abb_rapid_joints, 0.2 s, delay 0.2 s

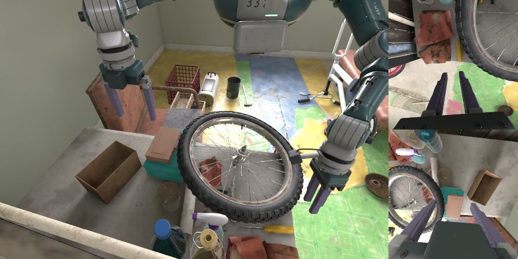R joints 78 50 -71 82 81 -99 30, 394 -279 394, 0 0 -100, 0 -100 0, 80. L joints 59 25 -81 55 61 -61 133, 448 196 199, 20 2 -98, -97 -15 -20, 26. Torso joints 652. Camera 740 -37 718, -69 -18 -70, -22 98 -4
T_ROB_R: MoveAbsJ [77.7,49.8,-70.7,81.6,80.6,-98.5,29.9], vmax, fine, tool0;
T_ROB_R: g_MoveTo 80.0;
T_ROB_L: MoveAbsJ [58.6,25.3,-81.2,55.2,61.5,-61.0,133.4], vmax, fine, tool0;
T_ROB_L: g_MoveTo 26.0;
Set_torso [652.1];

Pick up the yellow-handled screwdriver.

T_ROB_R: MoveAbsJ [77.8,49.7,-70.6,81.6,80.7,-98.7,29.9], vmax, fine, tool0;
T_ROB_L: MoveAbsJ [59.4,25.4,-82.7,55.3,62.6,-60.5,133.7], vmax, fine, tool0;
Set_torso [619.1];
